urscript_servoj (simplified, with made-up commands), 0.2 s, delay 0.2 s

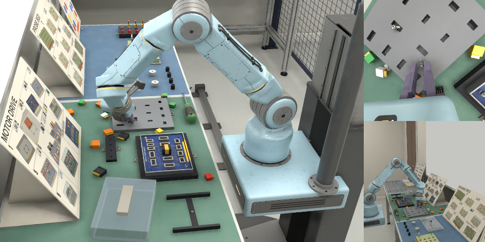R joints -10 38 -23 108 -33 60 -68, 491 -129 29, -30 -40 -86, -81 58 1, 14. Torso joints 420. Base. Camera 558 1150 852, -15 -83 -54, -99 16 4
servoj([-0.1804, 0.6691, -0.3948, 1.8840, -0.5707, 1.0499, -1.1862])
rq_move(206)
set_torso([0.420])
set_base([0.000, 0.000, 0.0000])

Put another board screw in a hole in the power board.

servoj([-0.3743, 0.8722, -0.5410, 1.7697, -0.8417, 1.3808, -1.1499])
